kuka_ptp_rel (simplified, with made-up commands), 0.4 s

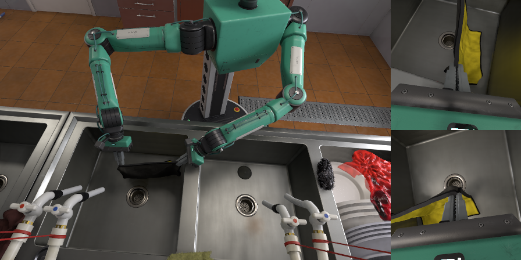R joints 102 110 -115 110 72 -51 29, 418 -666 250, 47 -10 -88, -37 -92 -9, 2. L joints 72 -22 -96 58 90 -38 148, 476 -427 226, -7 -71 -70, -97 20 -11, 3. Torso joints 539. Camera 875 -512 1089, -52 20 -83, 30 95 4

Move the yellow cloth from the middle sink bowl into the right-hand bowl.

R: PTP_REL {A1 0.17, A2 -1.61, A3 0.93, A4 -1.93, A5 1.48, A6 -0.66, A7 -0.86}
R: GRIP(0.4)
L: PTP_REL {A1 -1.56, A2 0.00, A3 2.55, A4 -2.14, A5 0.89, A6 2.24, A7 -4.88}
L: GRIP(0.1)
